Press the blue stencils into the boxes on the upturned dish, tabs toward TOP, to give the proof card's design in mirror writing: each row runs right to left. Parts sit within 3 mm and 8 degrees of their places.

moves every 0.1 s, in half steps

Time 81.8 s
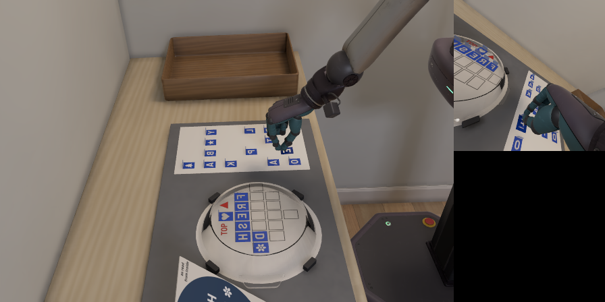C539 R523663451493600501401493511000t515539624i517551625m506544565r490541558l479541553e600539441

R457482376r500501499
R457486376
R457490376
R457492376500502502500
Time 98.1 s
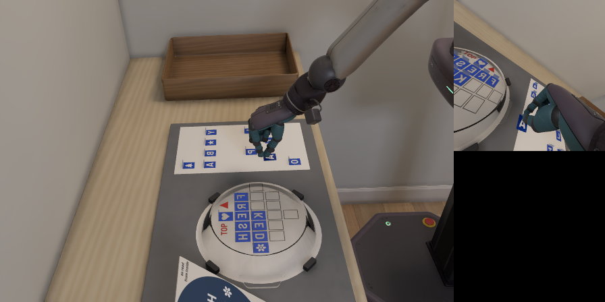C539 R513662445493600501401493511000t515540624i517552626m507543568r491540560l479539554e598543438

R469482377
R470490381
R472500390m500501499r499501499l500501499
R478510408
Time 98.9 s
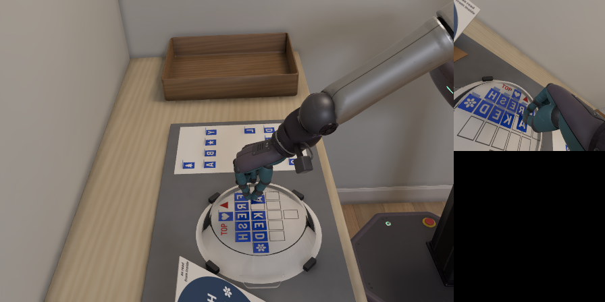C539 R505664414493600501401493511000t515540624i517552626m507544565r490541558l478541553e608562416

R502510500
hold
hold
hold
R501506502500502500500
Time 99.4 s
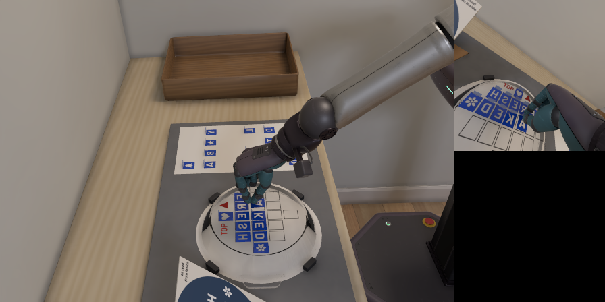C539 R505666414493600501401493511000t515540624i517552626m507544565r490541558l478541553e607563416

R501512502500504500500
R501516502
R502514500
R501510502
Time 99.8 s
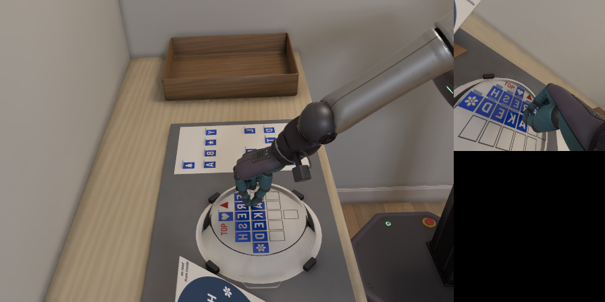C539 R505668414493600501401493513000t515540624i517552626m507544565r490541558l478541553e607566414

hold
R501506502
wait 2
Rt501504499i500497499
R501508502t501500500i500499500
Rt500498500i500502500
R501504502t500495500i499504500
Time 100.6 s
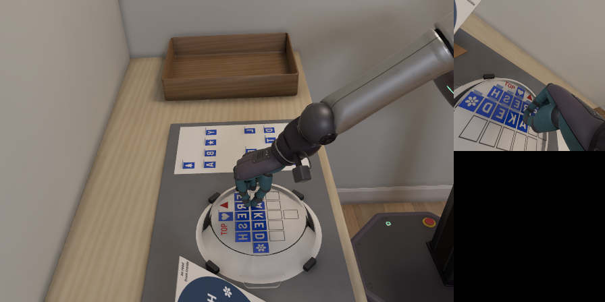C539 R505668413493600501401493513000t514540624i516552626m507544565r490541558l478541553e607566414

R503488505t500491500i498513501m500500502r500500502l500500502
R502470509t501490500i498516500m500499506r500500503
R491456529i498513500m500500506r500500504l501498503
R478456554t501500501i500503499m500500506r500500504l501498503
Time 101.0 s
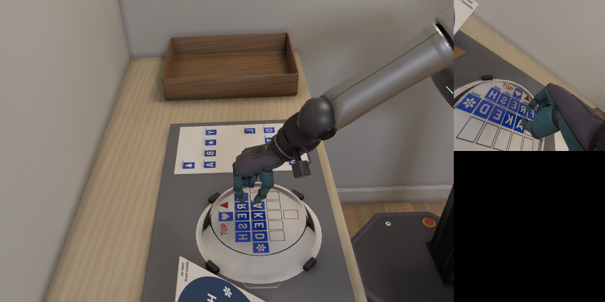C539 R504665415493600501401493513009t515530624i515564626m507543570r490541561l478541555e607563416

R464472584i500497499m500500502l500500503
R456486602500498500500t500503500i501495499m499500502r500500502l500500502
R451496613m499500502r500500502l500500502
R450500615
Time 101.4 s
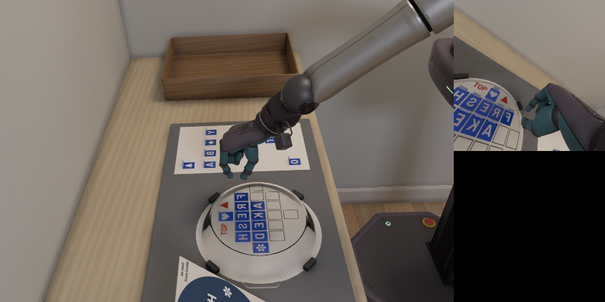C539 R497661431493600501401493512004t515533624i516561626m506543573r490541564l478540558e597556427

R450504615m500500501
R451506613r500499501
R451512613498498500500l501499501
R451518613
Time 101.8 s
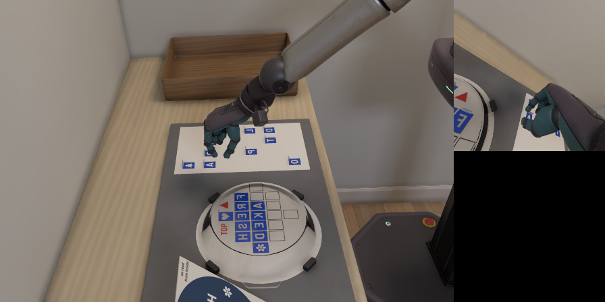C539 R488663450494600501401493512004t515533624i516561625m506543574r490540566l478539559e583553444

R451526611500498502500
R455534606500498502500
R463546588
R473554567
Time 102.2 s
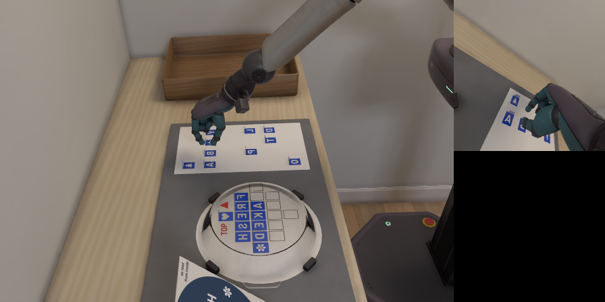C539 R479669469493600501401493511004t515533624i516561625m506543574r490540566l479539560e572556463

R484554539
R493548519
R500536506
R501526502
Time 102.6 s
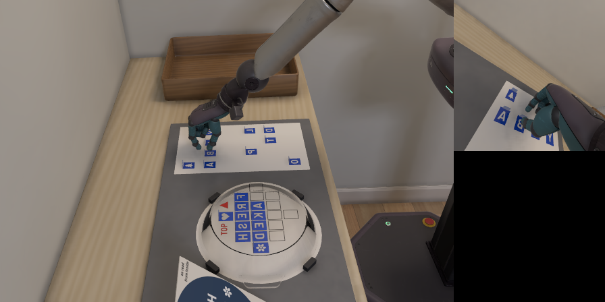C539 R477678473493600501401493511004t515533624i516561625m506543574r490540566l479539560e567562468

hold
hold
hold
hold
Rt500504500i500495500
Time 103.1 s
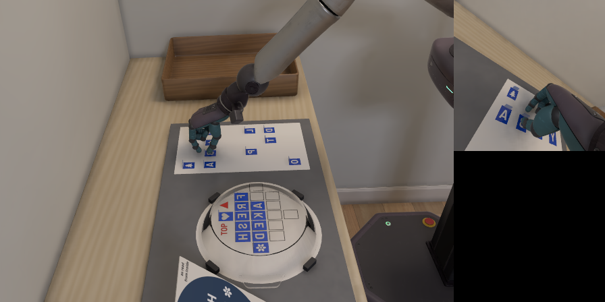C539 R477680473493600501401493511004t515533624i516561625m506543574r490540566l479539560e567564468

hold
Rt500504500i500495500
Rt500504500i501495500
Rt500504500i501495500
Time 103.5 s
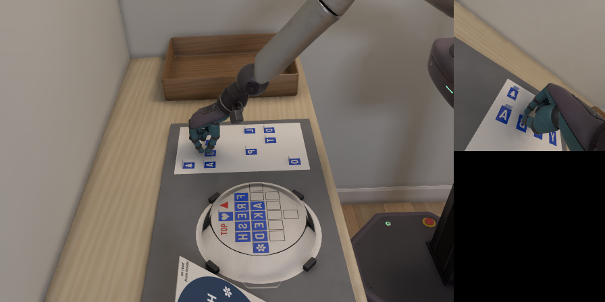C539 R477680473493600501401493511000t515538624i516554626m506543574r490540566l479539560e567564468

Rt500504500
R504488501t500501499
R504472501t501505498i501494498m500500499r500500499l500501499
R506450493t501507498i501492497m500500497r500500497l500500497
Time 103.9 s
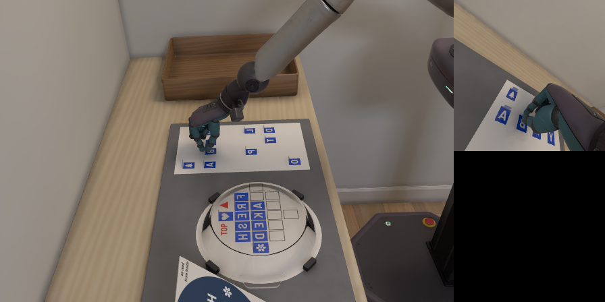C539 R477677473493600501401493511000t515539624i517552626m506544574r490540565l479539559e567562468

R514434477t501508498i501492497l501500497
R526430453m500500497r500500497l501500497
R541436426m500500497r500500497l501501497
R550450407m500500497r500500497
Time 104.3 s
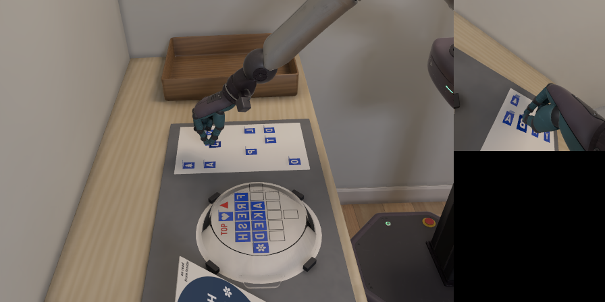C539 R482666464493600500401493511000t515540624i517552626m506544569r490540561l479540555e574554461

R555462398
R557472395m500500497r500501498l500501498
R557480395500502500500
R560486393
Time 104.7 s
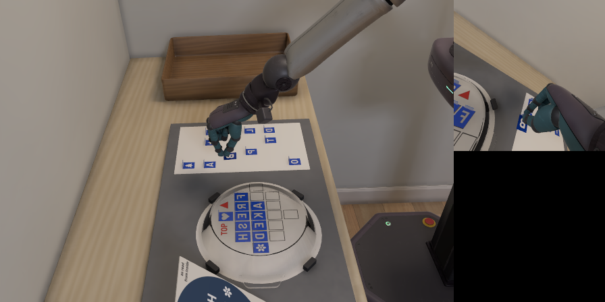C539 R491661446493600500401493511000t515540624i517552626m506544566r490541559l479541553e585551443

R558490393m500501498r500501498l500501499
R557496397
R553500404
R545508419
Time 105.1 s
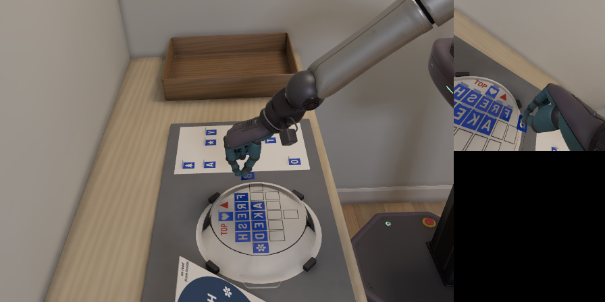C539 R501661427493600500401493512000t515540624i517552626m506545565r490542557l479542552e599554427

R534518438
R522524462
R513526483
R505518497500502500500
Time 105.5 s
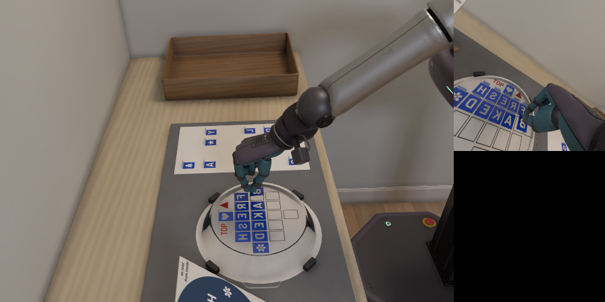C539 R505665421493600501401493512000t515540624i517552626m506545565r490542557l479542552e604558420

R502510500
hold
hold
hold
R501504502500498500500
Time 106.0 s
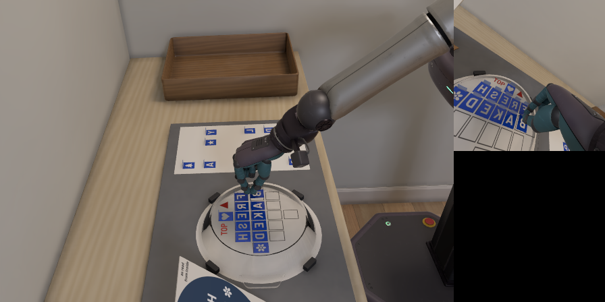C539 R505666420493600501401493512000t515540624i517552626m506545565r490542557l479542552e604560419

R501512502
R501516502500498500500
R501516502
hold
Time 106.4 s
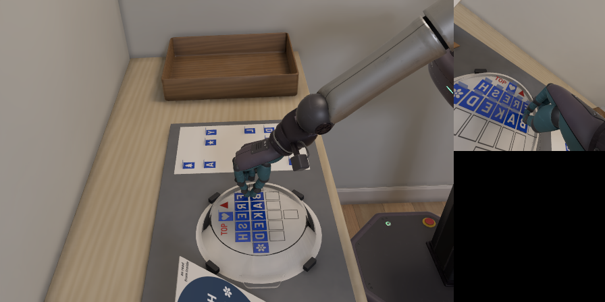C539 R504668420493600501401493511000t515540624i517552625m506545565r490542557l479542552e603561419

R503506503
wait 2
R503508503t500503499i500497499
Rt501500500i500499500
Rt500498500i500502500
R503502505t500495500i500504499
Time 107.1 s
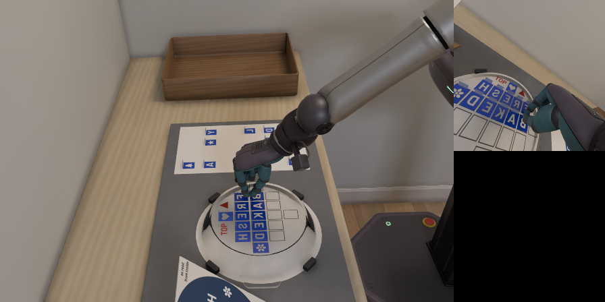C539 R505668420493600501401493511000t515540624i516553626m506545565r490542557l479542552e603561419

R503486505t500491500i498511500m500499502r500500502l500499502
R500468508t500490501i498513500m500499505r500498503l500498504
R490456531t500494501i499506500m500500504r500499506l500499503
R479458559t500499500i500499499m500501504l500500503
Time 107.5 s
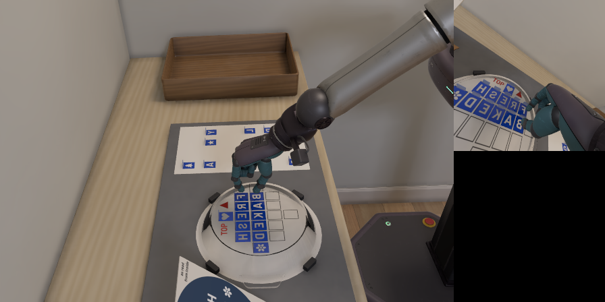C539 R504664422493600501401493511008t515531624i515564626m506544569r491540561l478540555e603558421

R464474592t500502500i500497500m500501503r500500504l500500503
R456486611m500500502l500500502
R451496620m500500502r500500502
R451500622m500500502l501499502
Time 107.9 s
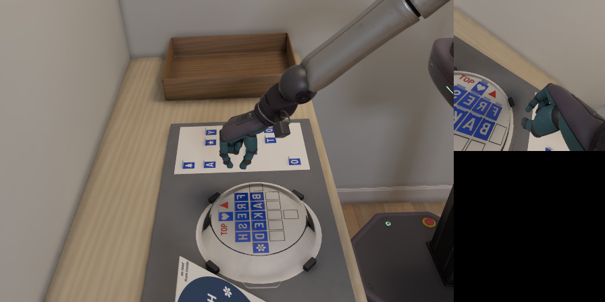C539 R497661439493600501401493511005t515533624i515561626m506544572r490540565l478540558e592551435

R451504620
R451506620m500499501
R451512620m500499501
R451518620500498500500
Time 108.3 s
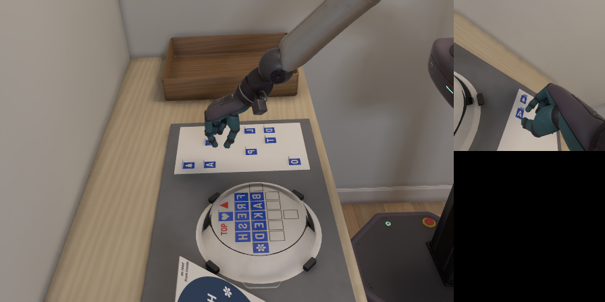C539 R488663460493600501401493511004t515533625i515561626m506544574r490540566l479539560e580549454

R454526618
R455534614
R463544598
R471554575
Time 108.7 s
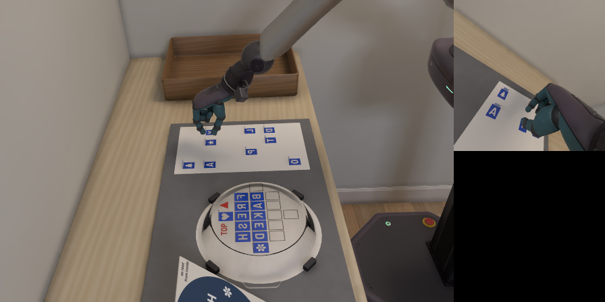C539 R479669480494600501401494510004t515533625i515561626m506544574r490540566l479539560e570554473

R485554544
R493550521
R500538506
R501526502500500502500
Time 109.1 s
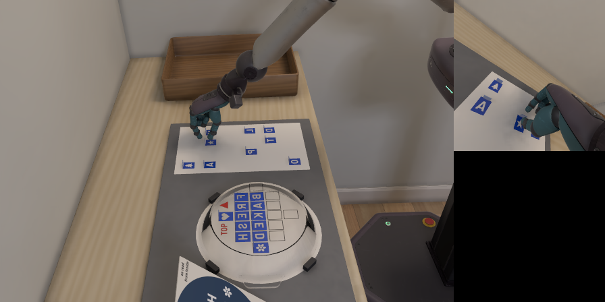C539 R477678485493600501401493510004t515533625i515561626m506544574r490540566l479539560e566561479

hold
R502504500
hold
hold
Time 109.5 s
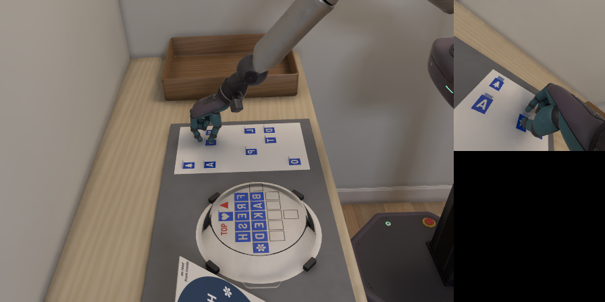C539 R477680485493600501401493510004t515533625i515561626m506544574r490540566l479539560e565562480

Rt500505500i501493500
hold
Rt500505500i501492499
Rt500505500i501495499
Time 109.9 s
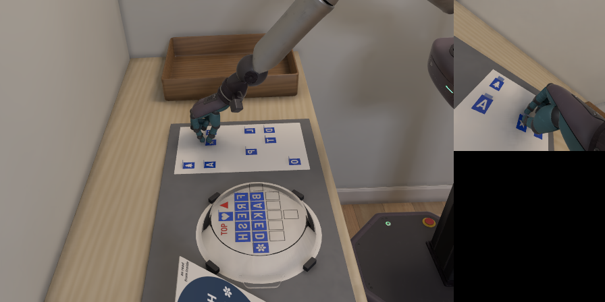C539 R477680485493600501401493510000t515538625i516553626m506543574r490540566l479539560e565562480

R502488500t500505500
R502468500t500501499
R506448491t501505498i501494498m500500499r500500499l500500499
R515432473t501506497i501491497m500500497r500500497l500500497
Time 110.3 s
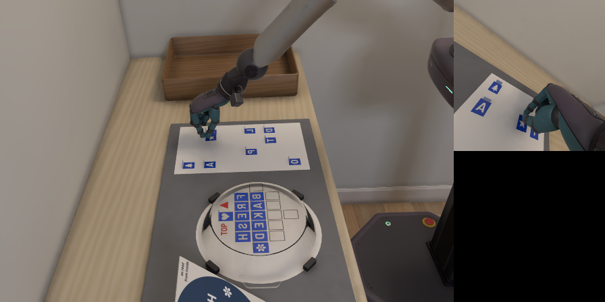C539 R477674484493600501401493510000t515539624i517552626m506544573r491540565l479539559e567559479

R530430446t501507497
R543438420t501507498i501493498m500500497r500500497l501500497
R550452399m500500497r500500497
R555464390m500500497l500501498
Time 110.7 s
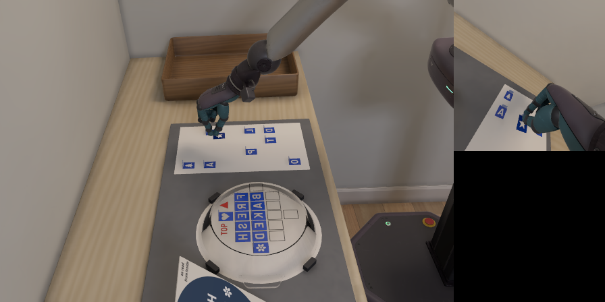C539 R484664470493600501401493510000t515539624i517551625m506544569r491540561l479539556e574550467

R557474387m500500497r499500497l500500498
R557480387500502500500
R557486387m500500497r500501498l500501498
R557490387
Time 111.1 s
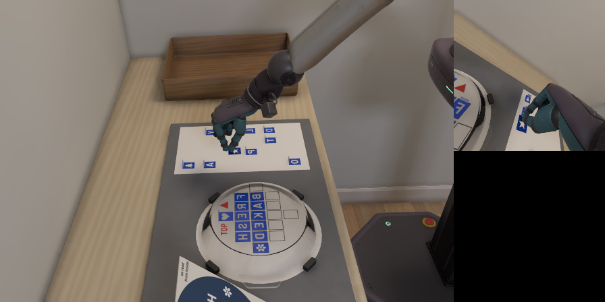C539 R494661449493600501401493511000t515539624i517551625m506544566r490541559l479540553e586548447

R556496390
R553500398m500501499r499501499l500501499
R545508412
R536518433
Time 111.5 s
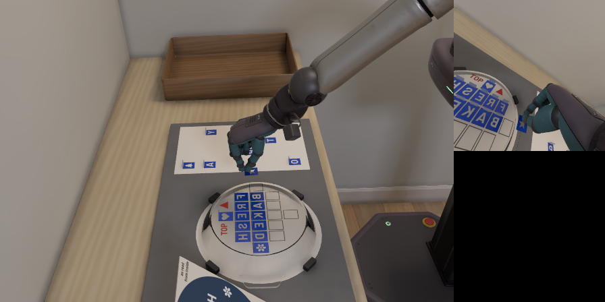C539 R503661432493600501401493511000t515539624i517551625m506545564r490542558l478541552e598551430

R523524458
R511526480
R503520495
R502512500
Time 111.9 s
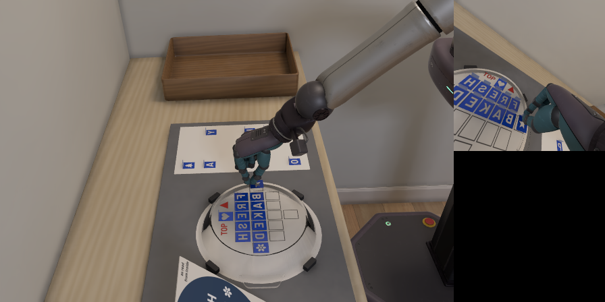C539 R505666428493600501401493511000t515539624i517551625m506545564r490542558l478541552e601555424

hold
hold
hold
R501504502500506500500
R501510502500510500500
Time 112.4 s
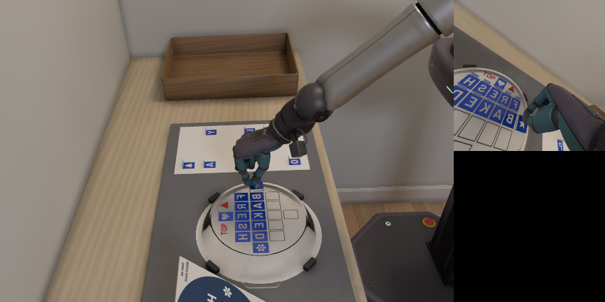C539 R505667428493600501401493513000t515539624i517551625m506545564r490542558l478541552e600556424

R501514502
R502514500
R501510504
hold
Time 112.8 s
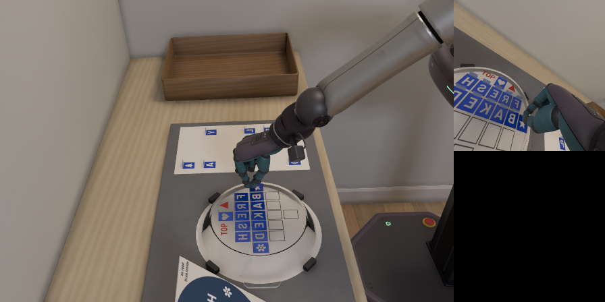C539 R505668428493600501401493516000t515539624i517550625m506545564r490542558l478541552e601559421

hold
Rt501506498i500496498
R501508502t500502500i500499500
Rt500499500i500501500
R501502502t500496500i500503500
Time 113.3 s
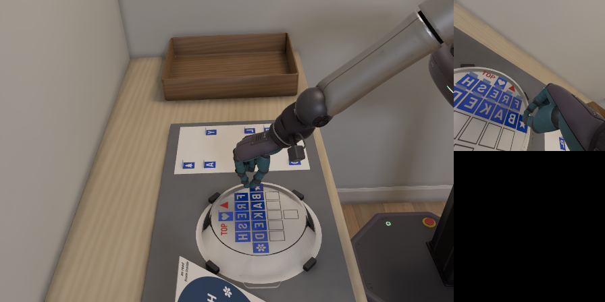C539 R505668428493600501401493516000t515539624i517551626m506545564r490542558l478541552e601559421

R501486504t500494500i499505500
R500466508t500490500i498511500m500499504r500500502l500499502
R489456534i499508500m500500504l501497503
R480460565500498500500t500499500m500500504r500499506l501498504
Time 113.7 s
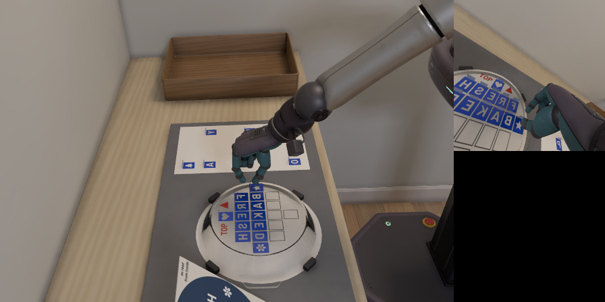C539 R504664429493600501401493516007t515530624i516560625m506544568r490541559l478540554e602556423

R465474598i500501500m500501504l501498503
R454486616m500500502r500499505l500500502
R452494624500498500500m500500502r500500502l500500502
R452500626500496500500m500500502r500500502
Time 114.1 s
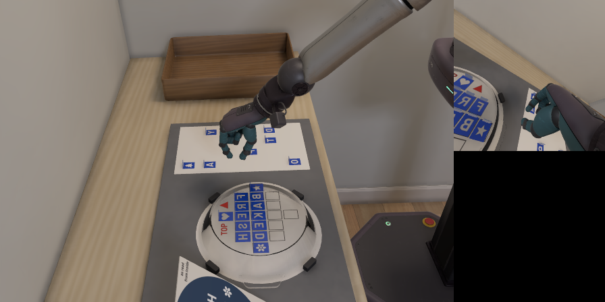C539 R497661447493600501401493515006t515532624i516561625m506544571r490540565l478539557e590549439

R452502626l501500502
R451508628m500500502
R453512628498498501500
R454518627m500499501
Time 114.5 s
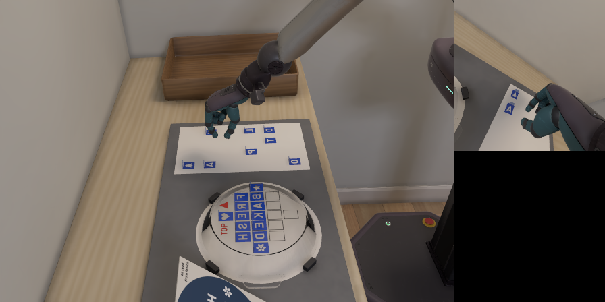C539 R488663469493600501401493513006t515532624i516561625m507544573r490540566l479539559e578548461

R454524627500496500500m500499501
R455532621
R461546604
R471554581500498502500
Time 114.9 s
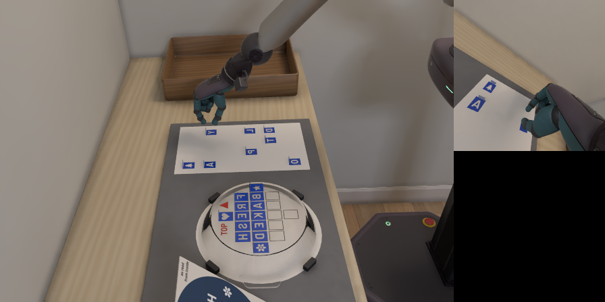C539 R480669490494600501401494511005t515532624i516561625m507543574r490540566l479539559e570553483

R483556549
R494550523
R499538506
R502526500
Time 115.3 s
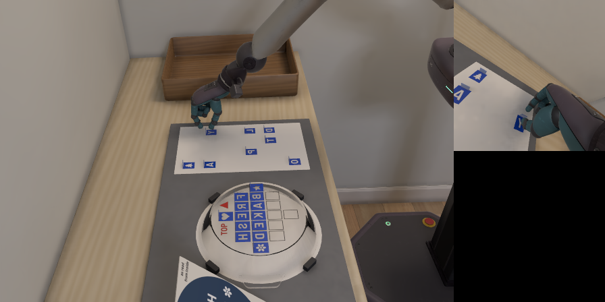C539 R477678497493600501401493510005t515532624i516561625m507543574r490540566l479539559e566561491

R502514500
hold
hold
hold
Rt500505500i500496500
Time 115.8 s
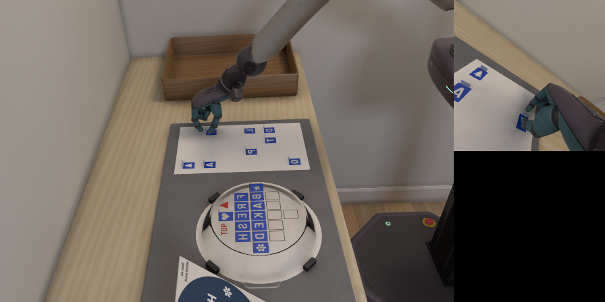C539 R477680497493600501401493510005t515532624i516561625m507543574r490540566l479539559e565562491

hold
Rt500505500i500495500
Rt500505500i500495500
Rt500504500i500495500
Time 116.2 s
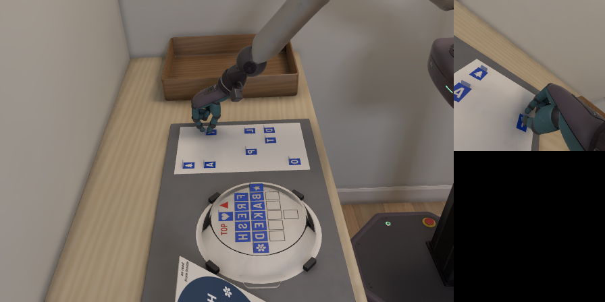C539 R477680496493600501401493510000t515538624i516556626m507543574r490540566l479539559e565562491

Rt500505500i500495500
R502488500t500502499i500497499
R502470500t501505498i501494498m500500498r500500498l500501499
R507450487t501506497i501493497m500500497r500500497l500500497
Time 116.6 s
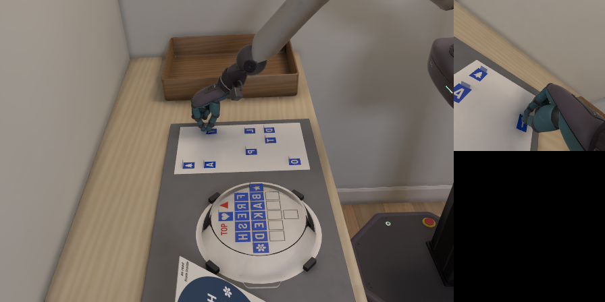C539 R477678496493600501401493510000t515540624i516553626m507543574r490540566l479539559e566561491

R515438465t501508498i501493498m500500497r500500497
R525440434t501507498m500500497r500500497l501500497
R534448407m500500497r500500497
R540460392i501493497m500500497r500500497l501501498
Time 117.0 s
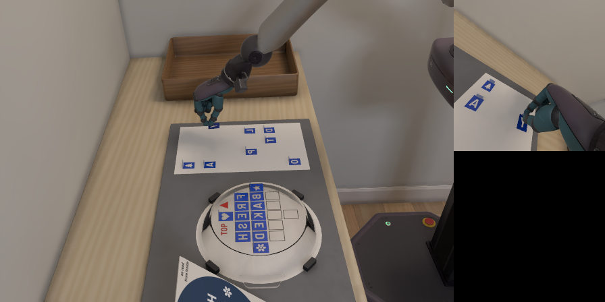C539 R480668487493600501401493510000t515541624i516553626m507544570r490540562l479539555e571552481

R543468385
R544476383m500500497r500501497l500501498
R544480381
R542484381500502500500
